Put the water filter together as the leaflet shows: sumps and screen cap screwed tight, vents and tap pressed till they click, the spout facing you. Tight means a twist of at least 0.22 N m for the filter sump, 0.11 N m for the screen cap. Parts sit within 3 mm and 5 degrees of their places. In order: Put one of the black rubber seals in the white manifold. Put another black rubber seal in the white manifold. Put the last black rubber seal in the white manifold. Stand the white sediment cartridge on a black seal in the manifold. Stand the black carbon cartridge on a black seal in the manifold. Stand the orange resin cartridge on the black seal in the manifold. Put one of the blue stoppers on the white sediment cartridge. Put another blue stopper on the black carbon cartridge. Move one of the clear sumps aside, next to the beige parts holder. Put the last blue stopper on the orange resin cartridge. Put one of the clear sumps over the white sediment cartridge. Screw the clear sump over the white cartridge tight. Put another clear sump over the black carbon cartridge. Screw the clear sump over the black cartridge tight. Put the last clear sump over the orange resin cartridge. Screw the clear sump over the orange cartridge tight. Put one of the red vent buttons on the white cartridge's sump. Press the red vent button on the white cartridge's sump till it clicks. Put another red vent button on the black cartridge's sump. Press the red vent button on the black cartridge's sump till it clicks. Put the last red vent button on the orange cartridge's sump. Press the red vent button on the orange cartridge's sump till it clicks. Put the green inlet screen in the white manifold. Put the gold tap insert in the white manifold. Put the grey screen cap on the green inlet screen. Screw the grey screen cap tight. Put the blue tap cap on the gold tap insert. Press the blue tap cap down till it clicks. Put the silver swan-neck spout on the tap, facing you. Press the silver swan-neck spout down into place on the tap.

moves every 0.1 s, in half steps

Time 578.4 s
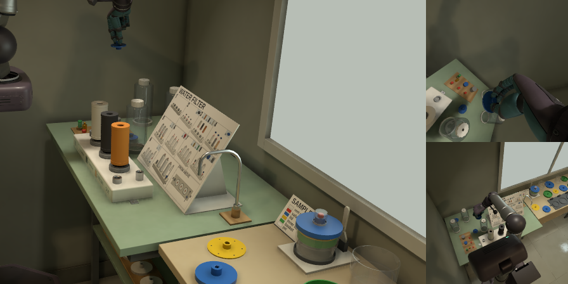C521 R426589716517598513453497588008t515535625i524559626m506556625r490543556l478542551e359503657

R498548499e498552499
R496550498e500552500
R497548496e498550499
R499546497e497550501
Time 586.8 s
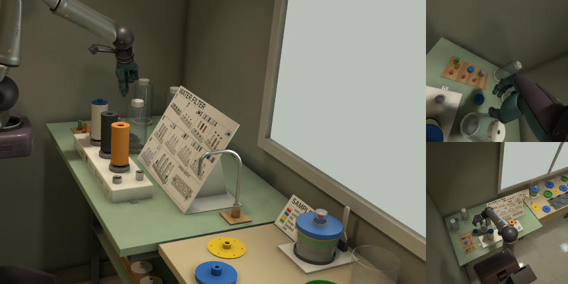C521 R431634720511599497487504599030t515524625i524569625m507569625r490540566l479539559e363541660

R532568579497570492500
R532582570500574491500
R530596560502578492500
R524602541502580492500
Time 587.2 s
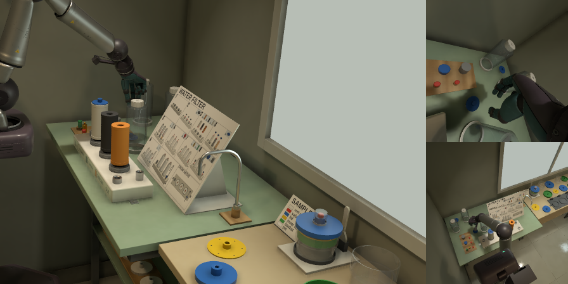C521 R437648732512599490531506595030t515524625i524569625m507569625r490540566l479539559e369543667

R517600524504580493500
R506586510505576494500
R501572498505570496500
R497558489505566496500
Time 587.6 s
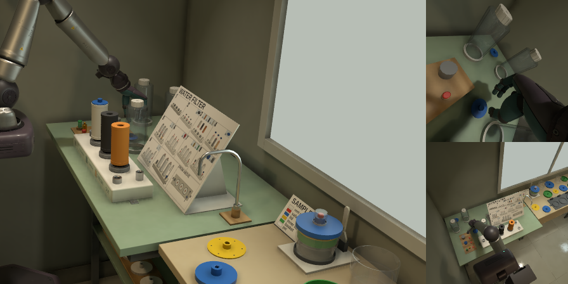C521 R439666735508599487573503568030t515524625i524569625m507569625r490540566l479539559e367547687

R492550485503562495500
R490540484503556495500
R489530486500548496500
R492518489499532497500
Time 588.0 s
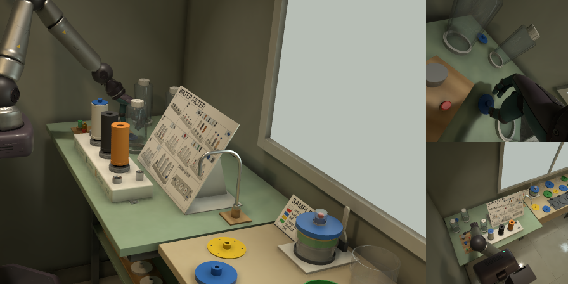C521 R437673733506599486591501541030t515524625i524569625m507569625r490540566l479539559e354556708

hold
hold
hold
hold
hold
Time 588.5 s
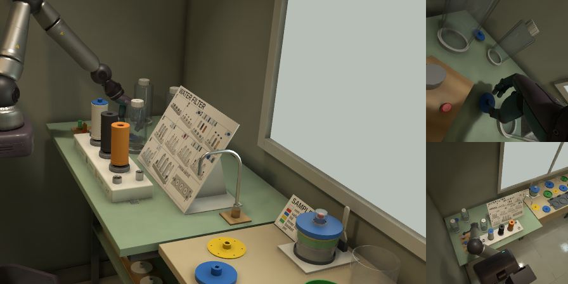C521 R437673733506599485593500538030t515524625i524569625m507569625r490540566l479539559e350559712

hold
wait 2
R500514496502500496500
R500528496504500493500t500506500i500495500m500495500
R500532496
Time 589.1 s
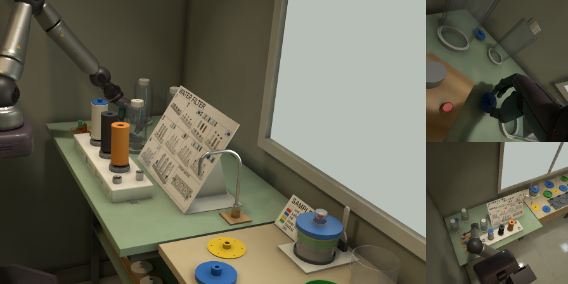C521 R437676732508599486593498538025t515527625i524566625m507567625r490540566l479539559e351559713

R499522497t500506500i500495500m500495500
R499510497501498498500t500505500i500495500m500495500
Rt500505500i500495500m500495500
Rt500506500i500495500m500495500
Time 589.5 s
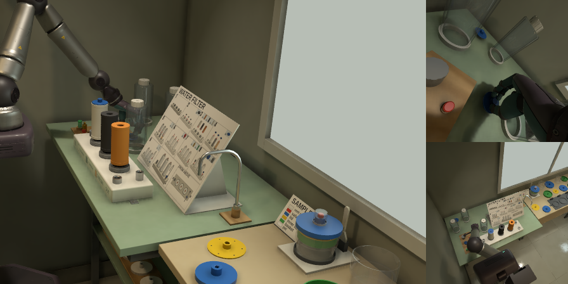C521 R437678732509599487592497538014t514532625i524561626m507561625r490540566l479539559e353560713

Rt501506500i500494500m500495500
R499502497500502500500t501501499i500494500m500495500
Rt501505498i499498499m500499499
Rt501510497i499498498m499498498r500500499l500500499
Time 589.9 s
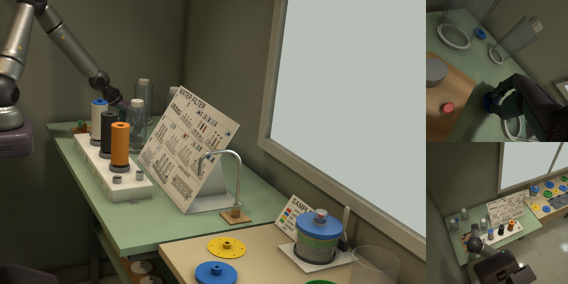C521 R437678733509599487593496538010t514533625i524558626m507558625r490540566l479539559e353560714

Rt502515496i499497498m499497498r500500497l500500497
Rt502515496i499495498m500495498
R499498497t502513496i499494498m500495498r500500497
R499480497500496500500i498493498r500500497l501501498
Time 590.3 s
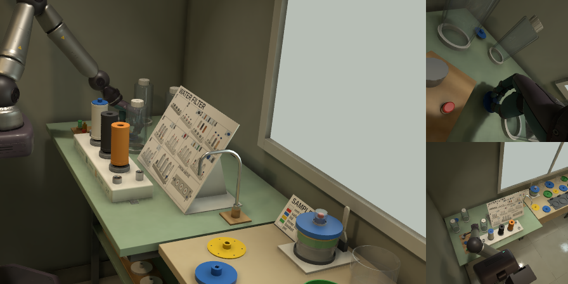C521 R437678732509599487593497538008t514536624i524559625m506559625r490540562l479540556e353560714

R499456497500492500500l501501498
R499420497500484500500r500500497l501501498
R497392496500476500500l500500498
R497368496500464500500r500501497l500500498
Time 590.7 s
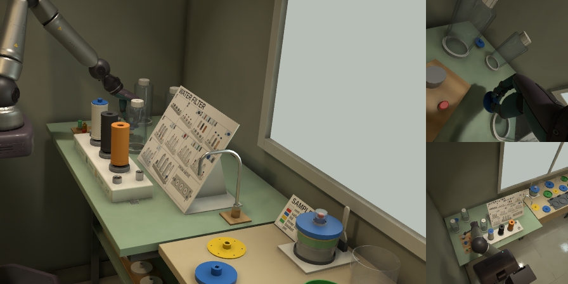C521 R437664733510599488588497547008t514536624i524559626m506559625r490540559l479540554e350553705

R498354495500454500500
R500346491500446500500r500501498l500501498
R499346484500442500500
R498350474500438500500
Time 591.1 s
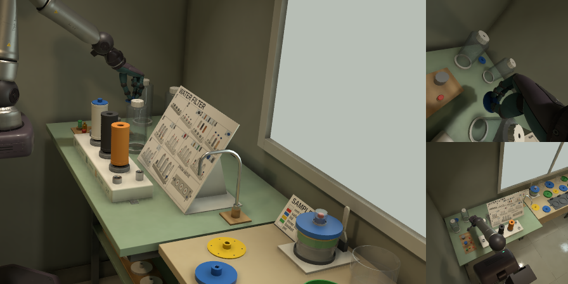C521 R437642732513599491572497570008t514536624i524559626m506558625r490541557l478541552e349541678

R494360459500436500500r500501499
R491386439500438500500
R488416418502442501500
R484454391502440501500
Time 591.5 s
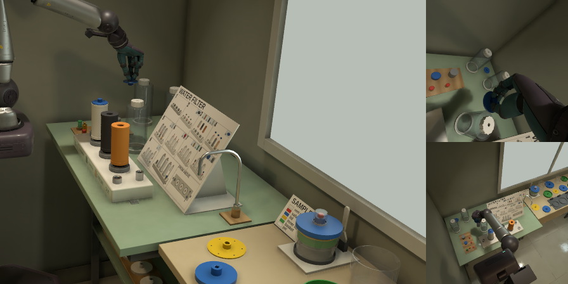C521 R436619720516599496538497592008t514536624i524559626m506558625r490542556l478541551e346539661

R483484370502438501500
R480504355501436503500
R481514347501436503500
R481516344501438503500
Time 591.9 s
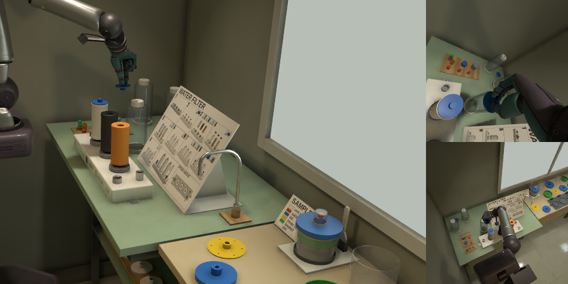C521 R433619696516599503500497600008t514536624i524559626m506558625r490542556l478541551e345538658

R482516345501440503500
R481518349501448503500e569508542
R482524359499456502500
R486534392499466502500
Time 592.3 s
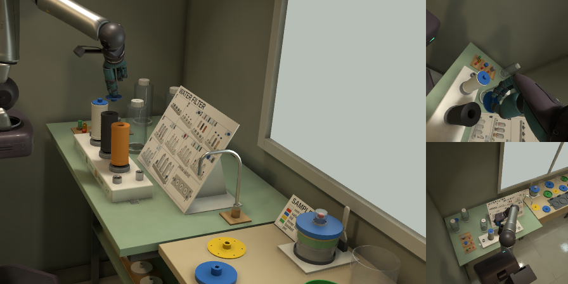C521 R429622671515598508470496595008t514536624i524559626m506558625r490542556l478541551e354539664

R491542426499476502500
R495536461498486504500
R496520482
hold
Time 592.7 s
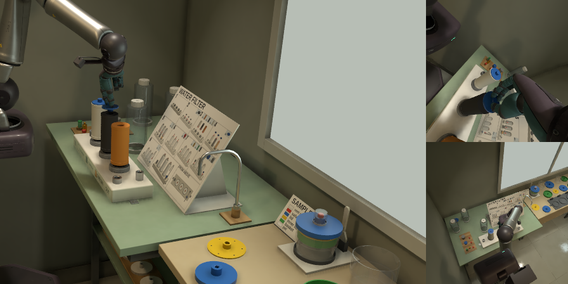C521 R429628664513599509462496592008t514536624i524559626m506558625r490542556l478541551e363541667

hold
Rt502511497r499501499
R500500500
hold
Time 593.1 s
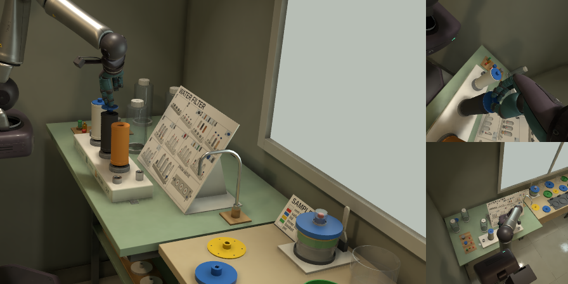C521 R429628664513599509462497592008t514536625i524559626m506558625r490543556l478542551e363541667

hold
hold
R498502499
R498506499
R498508499
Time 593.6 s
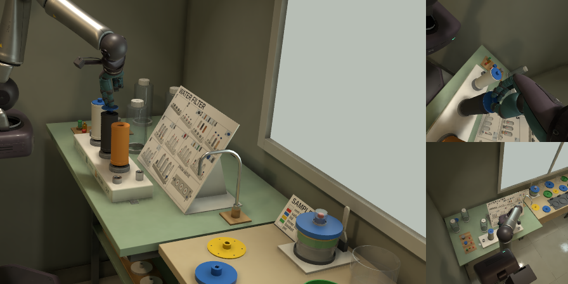C521 R429628664513599509462497592008t514536625i524559626m506558625r490543556l478542551e363541667

R499508497
R499512497
R499516497
R498520499
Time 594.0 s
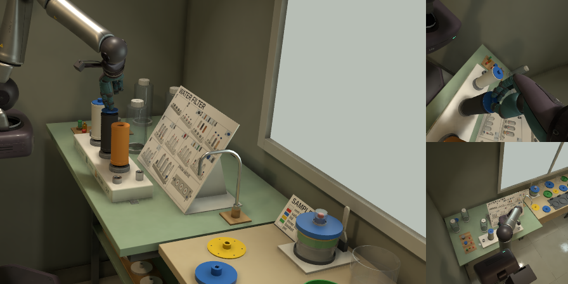C521 R429631664513599509462497592008t514536625i524559626m506558625r490543556l478542551e365542668

R498518499
R498512499
hold
hold
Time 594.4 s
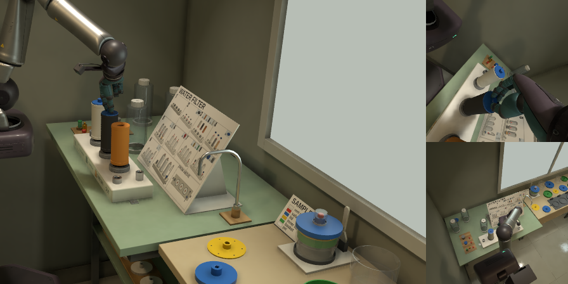C521 R429633664513599509462497592008t514536624i524559626m506558625r490543556l478542551e366542668

Rt501511496
hold
Rt500509497i499494498m500496498
Rt500503499i500498499m500499499
R498498499501498498500t500499500i500501500m500501500
R498480499501500498500t500497500i500504500m500503500
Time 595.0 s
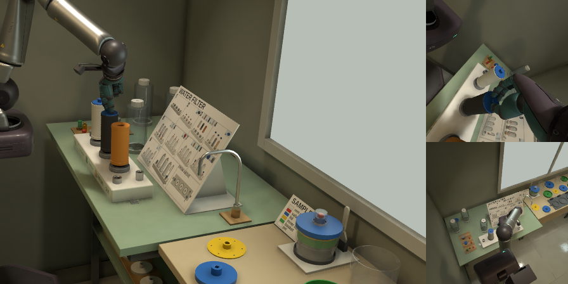C521 R429633664513599509462497592011t514534625i524560626m506559625r490543556l478542551e366542668

R500462504500502500500t500495500i500506500m500505500
R502456528500506500500t501490500i500510500m500510500r500498504l500499502
R506466559499508502500t501494500i500505500m500506500r500499504l501498505
R510482599499514502500t501486500i500513500m500514500r500498507l500499504
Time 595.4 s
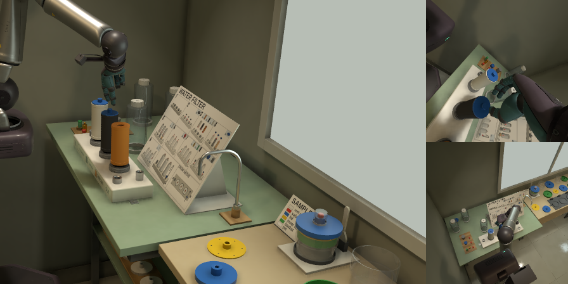C521 R429626670513599508465497594028t514526625i524568625m506568625r490541559l478540554e361541667

R514492631498520504500t501485500i500514500m500515500
R515496651498524504500r500500503l500500502
R514498658498528504500r500500502
R516500658498530504500r500500502e488502523
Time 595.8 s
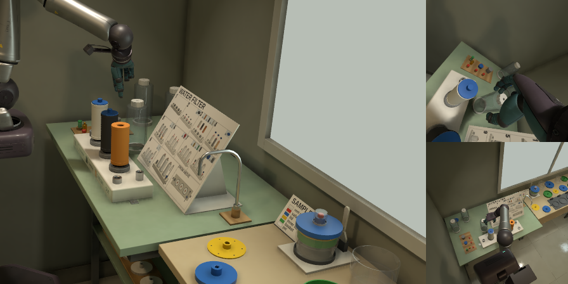C521 R432626696511599505479498598056t515512625i524582625m506582625r490540564l478540557e356540667

R516502658499534506500r500500502l500500502
R516502658499534506500
R516504658499536506500
R518502658500536504500l501500501
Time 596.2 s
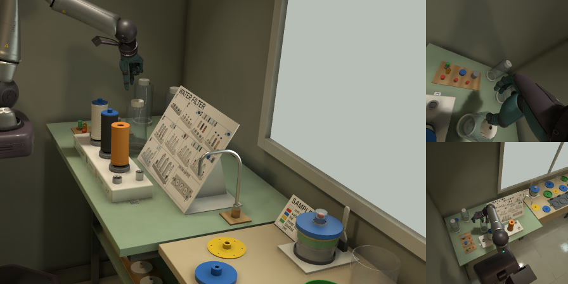C521 R435627723507600501500499600056t515511625i524582625m506582625r490541566l478540559e356541674

R518502658500536504500
R517502657502536505500e510526577
R517502657502534505500l500499501
R517504657503532504500
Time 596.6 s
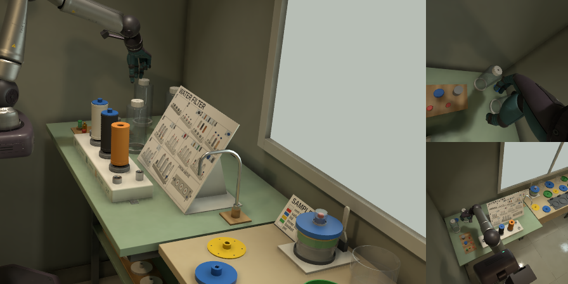C521 R438627751503600499520500598056t515511625i524582625m506582625r490541566l478539560e359545686

R518504658503530504500
R517506652503526504500
R516512641501522503500
R512524609501518503500e513556581
